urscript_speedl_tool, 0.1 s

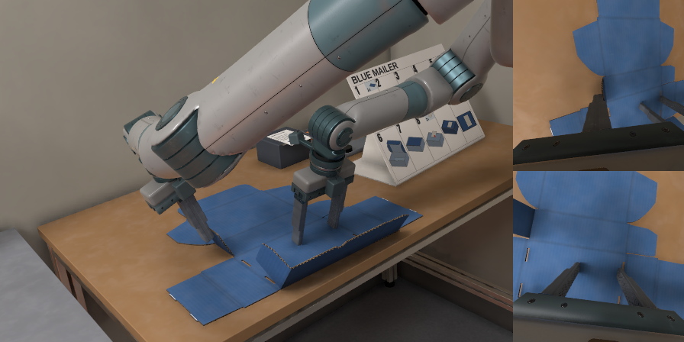R 65 605 1095, -16 96 23, 82 0 57, 90. L -165 563 1043, 27 94 19, 78 -33 53, 0. Base. Camera 1402, -4 38 92, 99 10 0

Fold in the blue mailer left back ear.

speedl(in_tool([0.000, 0.000, 0.000, 0.00, 0.00, 0.00]), a=5) # right
rq_move(76) # right
speedl(in_tool([-0.003, 0.106, 0.049, 0.00, 0.00, 0.00]), a=5) # left
rq_move(255) # left
set_base([0.000, 0.000, 0.00])
